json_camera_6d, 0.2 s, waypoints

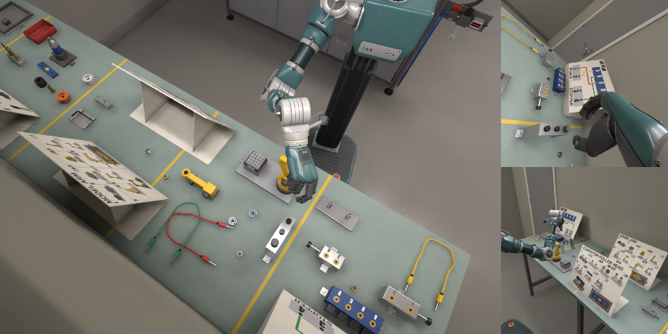R 129 65 870, -23 70 68, 47 69 -55, 40, tips 15 20 124, 24 74 125, 6 74 126, -10 40 66, -22 39 59. Base. Camera 1076, 0 -45 -89
{"arm": {"position": [0.129, 0.065, 0.870], "rotation": [0.850, -0.194, 0.490, 0.472, 0.692, -0.546], "gripper": 0.040, "thumb": [0.015, 0.020, 0.124], "index": [0.024, 0.074, 0.125], "middle": [0.006, 0.074, 0.126], "ring": [-0.010, 0.040, 0.066], "little": [-0.022, 0.039, 0.059]}, "base": [0.000, 0.000, 0.000]}

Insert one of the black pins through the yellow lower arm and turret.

{"arm": {"position": [0.123, 0.124, 0.916], "rotation": [0.896, -0.336, 0.289, 0.437, 0.777, -0.452], "gripper": 0.039, "thumb": [0.015, 0.020, 0.124], "index": [0.024, 0.074, 0.125], "middle": [0.006, 0.074, 0.126], "ring": [-0.010, 0.040, 0.065], "little": [-0.021, 0.040, 0.058]}, "base": [0.000, 0.000, 0.000]}
